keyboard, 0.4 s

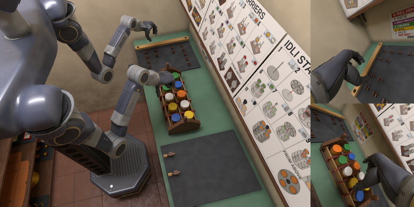R 5 738 543, 16 99 -5, 72 -8 69, 59, tips 15 -4 125, 15 97 126, 6 44 73, -10 40 65, -21 39 59. L -67 776 983, 22 97 9, -46 18 -87, 45, tips 15 -17 124, 24 -77 125, 6 -77 125, -10 -41 66, -22 -39 59. Base. Camera 944, -5 85 52, 100 6 0

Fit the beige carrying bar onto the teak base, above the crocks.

R> a2 r2 s76 k8 q14 l1 x1 thumb 0 3 -1 index 0 -5 -1 ring 0 0 1 L> d21 f18 w29 k5 q15 l1
